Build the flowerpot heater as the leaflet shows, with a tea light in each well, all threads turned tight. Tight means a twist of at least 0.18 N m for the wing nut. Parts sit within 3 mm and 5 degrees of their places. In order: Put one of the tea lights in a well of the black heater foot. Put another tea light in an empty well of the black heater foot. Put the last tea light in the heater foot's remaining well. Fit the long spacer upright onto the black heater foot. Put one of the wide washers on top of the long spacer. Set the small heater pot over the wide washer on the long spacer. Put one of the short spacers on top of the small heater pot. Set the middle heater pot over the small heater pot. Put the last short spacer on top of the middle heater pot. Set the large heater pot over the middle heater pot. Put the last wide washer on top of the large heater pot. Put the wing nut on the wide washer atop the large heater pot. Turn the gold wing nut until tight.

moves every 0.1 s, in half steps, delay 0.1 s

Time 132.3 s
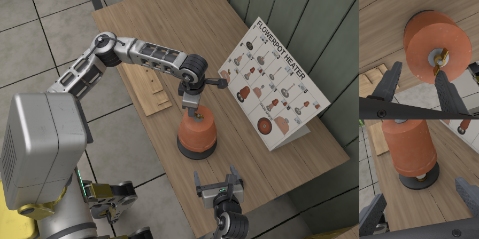C564 R519722315487557581599500516104e495730219 L505714367501600500477500403051e440673396

L530500518
L542502503500502500500
L544502492
L540502483
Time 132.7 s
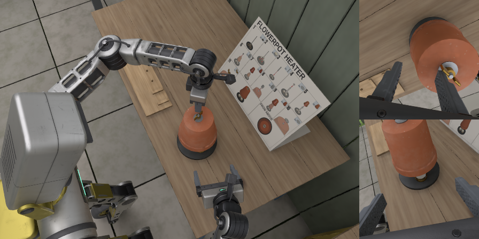C564 R519722315487557581599500516104e495730219 L511714370500600500475500403050e444673393

L527500470502502499500
L511500466
L494500466499502498500
L482500468
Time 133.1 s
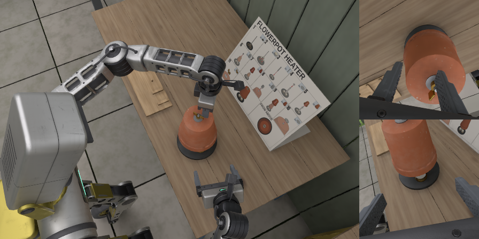C564 R519722315487557581599500516104e495730219 L516714364500600501474501403049e449673387

L470500482
L460500496500502500500
L457500510
L460500519
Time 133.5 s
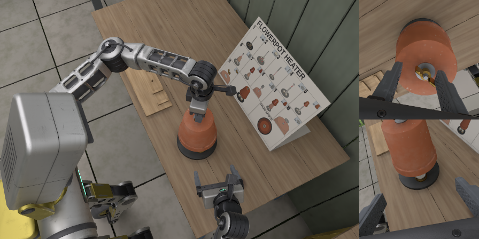C564 R519722315487557581599500516104e495730219 L509714361501600501473501404050e446673391

L476500528499502503500
L493500533
L508500533500502500500
L520500531
